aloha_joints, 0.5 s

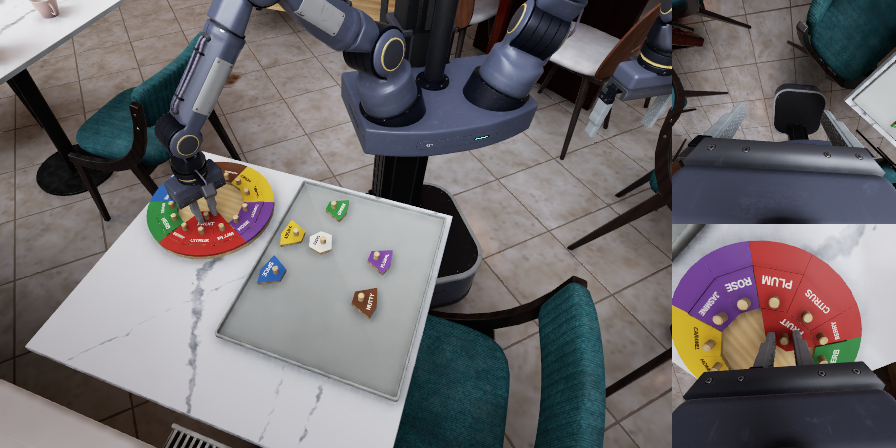R joints 60 33 -9 88 -5 41 -92, 246 -633 785, 0 0 -100, 49 -87 0, 24. L joints -24 15 -10 100 -18 71 21, 418 170 1025, 0 0 -100, 0 -100 0, 110. Torso joints 478. Base. Camera 944 -489 1532, -62 14 -77, 22 98 0
[-0.427, 0.267, -0.176, 1.740, -0.310, 1.246, 0.371, 1.00, 1.044, 0.568, -0.151, 1.534, -0.084, 0.722, -1.613, 0.22, 0.478, 0.000, 0.000, 0.000]

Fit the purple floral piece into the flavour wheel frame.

[-0.427, 0.267, -0.176, 1.739, -0.309, 1.246, 0.371, 1.00, 0.986, 0.490, -0.166, 1.591, -0.105, 0.750, -1.553, 0.29, 0.478, 0.000, 0.000, 0.000]
